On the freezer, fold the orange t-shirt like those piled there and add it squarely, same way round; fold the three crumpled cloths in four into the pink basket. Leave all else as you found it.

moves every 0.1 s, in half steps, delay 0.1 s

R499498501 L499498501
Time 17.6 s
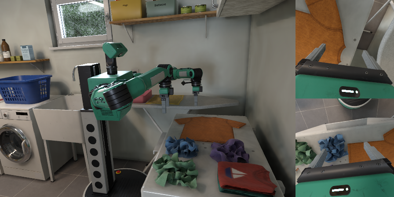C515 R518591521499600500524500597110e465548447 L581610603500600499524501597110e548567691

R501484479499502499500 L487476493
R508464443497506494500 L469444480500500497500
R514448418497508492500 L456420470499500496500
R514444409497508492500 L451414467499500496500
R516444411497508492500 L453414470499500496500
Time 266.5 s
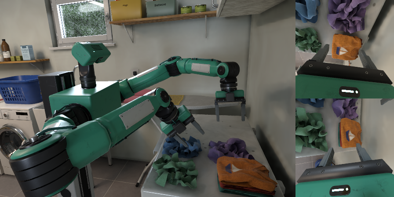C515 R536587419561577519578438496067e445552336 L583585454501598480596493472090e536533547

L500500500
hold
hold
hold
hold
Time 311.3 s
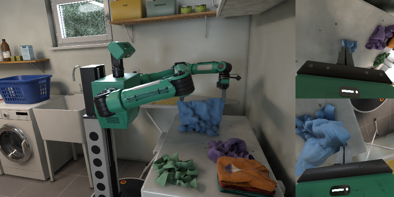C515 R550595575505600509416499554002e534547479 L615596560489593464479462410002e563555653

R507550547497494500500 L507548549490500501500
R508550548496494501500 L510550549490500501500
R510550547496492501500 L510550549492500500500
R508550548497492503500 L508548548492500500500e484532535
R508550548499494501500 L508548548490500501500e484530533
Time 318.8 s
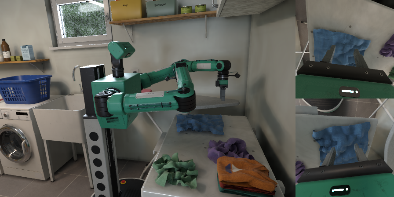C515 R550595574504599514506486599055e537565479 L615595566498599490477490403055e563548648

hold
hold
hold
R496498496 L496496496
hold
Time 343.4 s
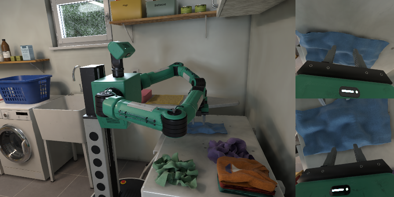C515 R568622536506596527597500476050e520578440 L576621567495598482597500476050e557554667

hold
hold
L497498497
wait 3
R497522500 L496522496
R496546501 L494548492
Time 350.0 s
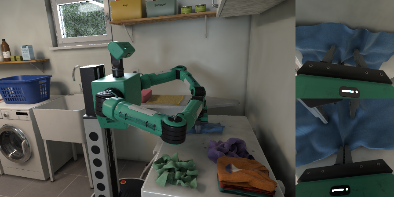C515 R568636536507596527597500476002e519585441 L573634556494597475597500476055e561560660

hold
L497504500
L497504500500500500495
hold
hold
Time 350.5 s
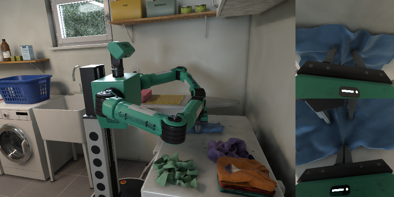C515 R568636536507596526597499476002e519586441 L573636556494597475597500476047e561561660

L497504500500500500493
hold
L497504500500500500493
hold
L499504499500500500493
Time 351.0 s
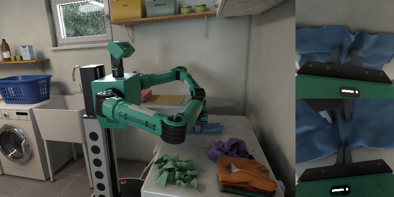C515 R568636536507596526597499476002e519586441 L573636556494597474597500477033e561561660

hold
L499504501500500500493
hold
L497504500500500500493
hold
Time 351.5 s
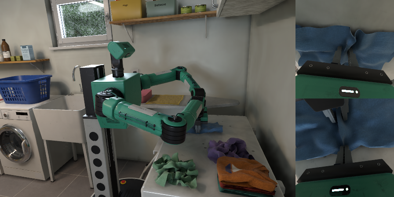C515 R568636536507596527597499476002e519586441 L573636556494596474597500477019e561562660

L497504500501500501495
hold
hold
hold
L499504501501500499495
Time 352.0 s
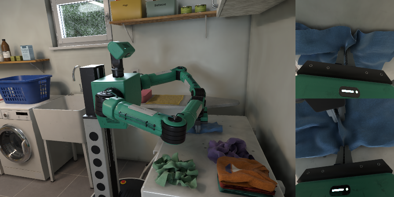C515 R568636536507596527597499476002e519586441 L573636556494597475597500477006e561562660

hold
hold
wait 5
R499492499 L499494501
R499482499 L499484501
R499474499 L499476501
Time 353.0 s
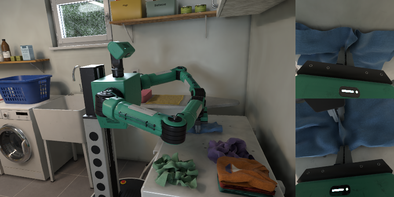C515 R568636536507596526597500476002e519585441 L573635557494597475597500477002e561561660

R499470499 L496472501
R499470499 L496472501
R499470499 L499470501e497484503
R497464500 L501462501e497482500
R497454500 L499452501e496478501
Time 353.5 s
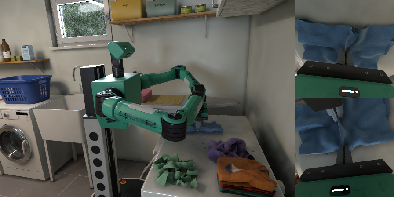C515 R568629536507596526597500476002e520582441 L573629557494597475597500477002e560558661

R499446499 L499448501e496478501
R497446497 L499446501e496480501
R499448499 L499446501e496482501
R499448499 L499446501e494480503
R499446499 L499448501e494478503
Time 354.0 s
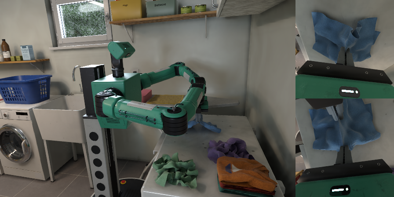C515 R568616536507596527597500476002e520575441 L573616557494597475597500477002e559552662

R497446497 L499448501e496482501
R496446499 L499446501e496482501
R497448497 L499446501e494480503
R497448497 L499446501e494478500
R497450497500500500500 L499450501500502500500e496482499
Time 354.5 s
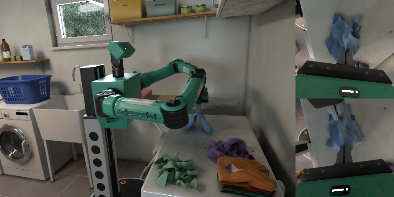C515 R568603536507596527597500476002e521568441 L573603557494597475597500477002e557546663

R497468497 L499468501e497490500
L499488501500500500500
hold
hold
hold
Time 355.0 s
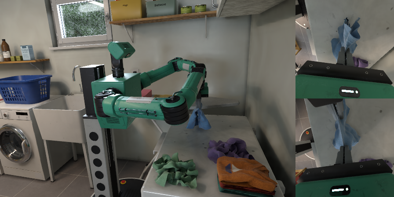C515 R568596536507596527597500476002e521565442 L573596557494597475597500476002e556544663

hold
hold
hold
hold
hold
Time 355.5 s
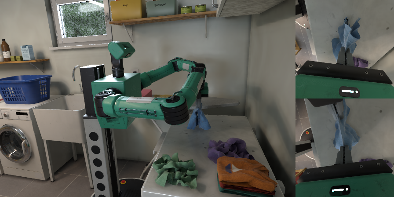C515 R568596536507596527597500476002e521565442 L573596557494597475597500476002e556544663

hold
hold
hold
hold
hold
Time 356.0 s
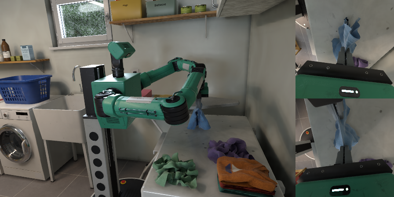C515 R568596536507596527597500476002e521565442 L573596557494597475597500476002e556544663

hold
hold
hold
hold
hold
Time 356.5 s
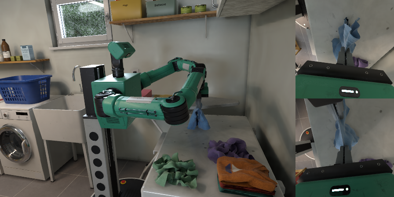C515 R568596536507596527597500476002e521565442 L573596557494597475597500476002e556544663

hold
hold
hold
hold
R497470497 L499470501
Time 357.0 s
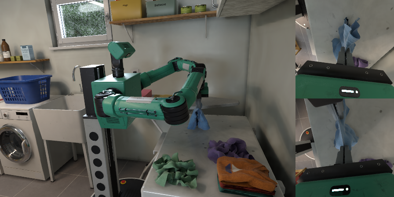C515 R568596536507596527597500476002e521565442 L573596557494597475597500476002e556544663

R499442499 L499442501
R497426497 L497426500
R497426497 L497426500e493468493
R499426499 L499426499e492466492
R499428499 L499426501e493470490
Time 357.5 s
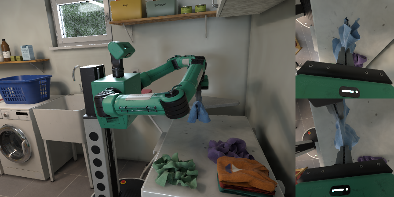C515 R568583536507596527597500476002e522558444 L573583557494597475597500476002e555539662

R499428499 L497428500e494474489
R497432497 L499430499e494474489
R496456499 L497456500
L497482500
R499498499
